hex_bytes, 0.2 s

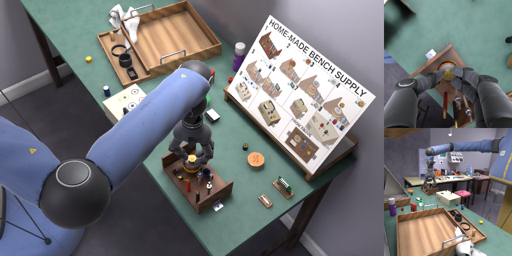R -1 1087 691, 0 100 0, 99 0 -10, 20, tips 0 -24 177, 15 18 177, -15 19 177. Base. Camera 1159, 0 80 59, 100 0 0

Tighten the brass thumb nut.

7F57F87D68028015AAD8A80080080080080E7FF80080F7FF800800800
